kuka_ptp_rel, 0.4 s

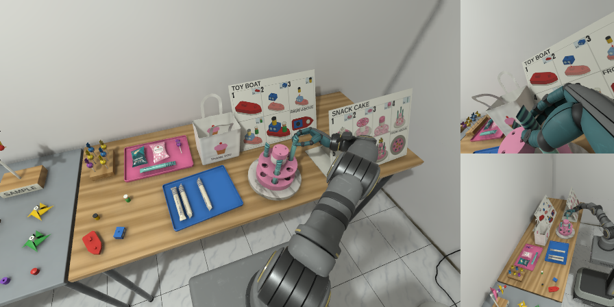R joints 57 72 -1 51 74 96 -43, 473 -281 203, 10 96 -25, 99 -10 -1, 16, tips 12 24 104, 18 52 105, 3 53 105. Torso joints 564. Base. Camera 14 132 774, 63 -22 -75, -33 -94 0

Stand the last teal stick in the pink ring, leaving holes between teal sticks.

PTP_REL {A1 0.03, A2 1.77, A3 0.09, A4 -1.37, A5 -0.08, A6 -0.18, A7 -0.36}
GRIP(1.2)
